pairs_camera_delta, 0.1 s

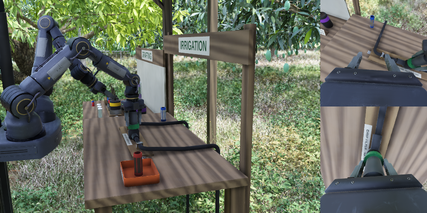R -137 85 1612, 3 98 21, 87 -13 48, 58. L -282 -59 1768, 66 56 50, 51 17 -85, 68. Base. Camera 515, -3 -98 -21

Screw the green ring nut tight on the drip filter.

R: position x=-3 y=+1 z=+1 rotation rx=+0.7 ry=+29.3 rz=+6.4 grip=-10 | L: position x=+0 y=+0 z=+0 | base forward=+0 left=+0 turn_left=+0.0
